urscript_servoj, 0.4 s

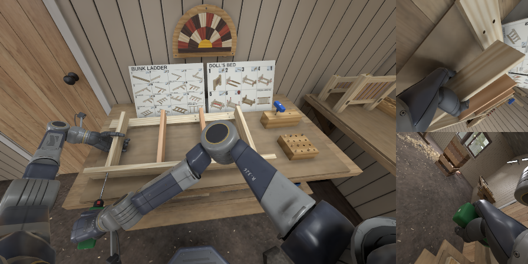R joints -28 81 -114 77 39 -18 44, 236 334 816, 11 29 -95, -19 94 27, 0, tips 18 35 124, 21 48 115, 5 38 112, -10 43 113, -26 57 106. L joints 41 68 -48 20 99 -100 60, 594 306 898, 0 -100 7, -20 7 98, 29, tips 16 -27 122, 21 -76 123, 5 -65 123, -11 -71 120, -27 -97 106. Torso joints 531. Base. Head -4 45. Camera 116 -2 1394, 70 -5 -71, -7 -100 0
servoj([-0.4928, 1.4154, -1.9887, 1.3499, 0.6765, -0.3175, 0.7714]) # right
rq_move(255) # right
set_thumb([0.018, 0.035, 0.124]) # right
set_index([0.021, 0.048, 0.115]) # right
set_middle([0.005, 0.038, 0.112]) # right
set_ring([-0.010, 0.043, 0.113]) # right
set_little([-0.026, 0.057, 0.106]) # right
servoj([0.7122, 1.1817, -0.8401, 0.3499, 1.7296, -1.7419, 1.0386]) # left
rq_move(179) # left
set_thumb([0.016, -0.027, 0.122]) # left
set_index([0.021, -0.076, 0.123]) # left
set_middle([0.005, -0.065, 0.123]) # left
set_ring([-0.011, -0.071, 0.120]) # left
set_little([-0.027, -0.097, 0.106]) # left
set_torso([0.531])
set_base([0.000, 0.000, 0.0000])
set_head([-0.0701, 0.7840])

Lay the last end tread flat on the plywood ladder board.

servoj([-0.5785, 1.5583, -2.1171, 1.3227, 0.9507, -0.3264, 0.7317]) # right
set_thumb([0.015, 0.054, 0.118]) # right
set_index([0.020, 0.035, 0.108]) # right
set_middle([0.005, 0.037, 0.111]) # right
set_ring([-0.010, 0.036, 0.109]) # right
set_little([-0.023, 0.048, 0.103]) # right
servoj([0.7054, 1.1902, -0.8286, 0.3120, 1.7409, -1.7578, 1.0155]) # left
rq_move(218) # left
set_thumb([0.016, -0.071, 0.100]) # left
set_index([0.020, -0.048, 0.116]) # left
set_middle([0.005, -0.058, 0.121]) # left
set_ring([-0.011, -0.066, 0.119]) # left
set_little([-0.027, -0.093, 0.108]) # left
set_base([0.000, 0.000, -0.0001])
